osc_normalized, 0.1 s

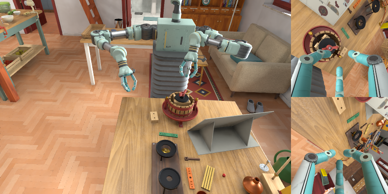R 490 -300 259, 55 32 -77, 66 38 64, 24, tips 0 -20 146, 17 10 146, -17 10 147. L 406 66 335, 45 -18 -88, 86 -20 48, 50, tips 0 33 147, 28 -16 146, -29 -16 147. Base. Camera 1449 -178 940, -79 -2 -61, -4 100 3

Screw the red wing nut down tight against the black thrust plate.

[0.000, 0.000, 0.000, 0.000, 0.000, 0.000, 0.66, 0.000, 0.000, 0.000, 0.000, 0.000, 0.000, 0.000, 0.000, 0.000, 0.000, 0.000, 0.011, -0.010, -0.007, 0.017, 0.29, 0.000, 0.000, 0.000, 0.000, 0.000, 0.000, 0.000, 0.000, 0.000, 0.000, 0.000, 0.000]
